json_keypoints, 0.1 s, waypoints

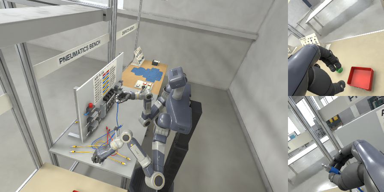R 427 127 1373, 37 88 -29, 92 -32 21, 9, tips 15 35 124, 23 60 125, 6 59 125, -10 43 56, -22 42 51. L 405 452 1154, 17 13 -98, -77 -60 -21, 27, tips 15 -26 124, 23 -68 125, 6 -68 125, -10 -40 66, -22 -39 60. Base. Camera 125 981 2047, 12 -82 -55, -96 -24 14
{"right": {"points": [381.6, 21.2, 1407.5, 413.1, 131.6, 1369.5, 440.0, 122.2, 1375.7], "thumb": [14.5, 35.3, 124.0], "index": [23.2, 59.8, 125.1], "middle": [6.1, 59.2, 125.0], "ring": [-10.0, 42.9, 55.7], "little": [-21.9, 42.2, 50.7]}, "left": {"points": [385.1, 437.0, 1271.2, 386.8, 438.1, 1148.9, 423.4, 466.4, 1158.8], "thumb": [15.1, -25.6, 124.0], "index": [23.3, -67.6, 124.9], "middle": [6.0, -68.2, 124.9], "ring": [-9.8, -40.4, 66.3], "little": [-21.7, -39.0, 60.1]}, "base": [0.0, 0.0, 0.000]}

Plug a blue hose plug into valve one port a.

{"right": {"points": [383.5, 12.7, 1426.6, 421.3, 121.8, 1392.5, 439.6, 114.9, 1396.5], "thumb": [17.9, 59.2, 114.5], "index": [21.6, 48.9, 121.1], "middle": [5.3, 48.5, 120.2], "ring": [-10.1, 43.1, 55.6], "little": [-21.3, 41.4, 51.1]}, "left": {"points": [385.6, 437.2, 1271.3, 387.0, 437.8, 1149.0, 423.7, 466.2, 1158.8], "thumb": [15.3, -25.4, 124.0], "index": [23.3, -67.8, 125.0], "middle": [6.0, -68.3, 124.9], "ring": [-9.9, -39.9, 65.7], "little": [-21.6, -38.8, 59.5]}, "base": [0.3, 0.2, 0.000]}
